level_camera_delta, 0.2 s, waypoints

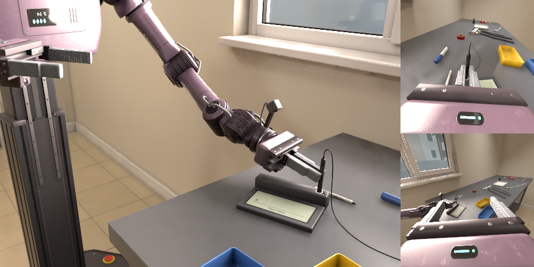R -207 119 605, 99 7 -9, -9 -2 -100, 110. L 239 367 700, 70 25 -67, -69 0 -73, 8. Camera 439, 0 37 93, 100 0 0

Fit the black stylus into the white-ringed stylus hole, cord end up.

R500500500500500500500 L500503500500500500524
